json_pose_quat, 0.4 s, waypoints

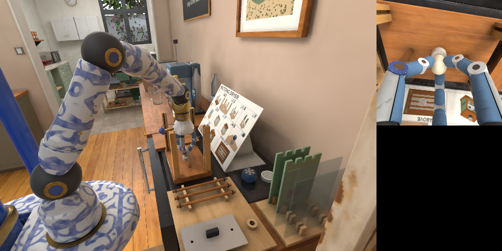R 451 224 78, 0 0 -100, 39 92 0, 19, tips 0 -17 146, 14 8 146, -16 10 146. Base. Camera 302 -471 539, 21 87 -44, 96 -27 -6
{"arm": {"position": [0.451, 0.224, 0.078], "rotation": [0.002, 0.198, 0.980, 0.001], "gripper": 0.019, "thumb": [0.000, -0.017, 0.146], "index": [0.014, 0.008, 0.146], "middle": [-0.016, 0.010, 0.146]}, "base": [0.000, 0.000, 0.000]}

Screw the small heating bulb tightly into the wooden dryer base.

{"arm": {"position": [0.451, 0.222, 0.078], "rotation": [0.001, 0.585, 0.811, 0.005], "gripper": 0.004, "thumb": [0.000, -0.003, 0.140], "index": [-0.005, -0.001, 0.135], "middle": [0.002, -0.002, 0.135]}}
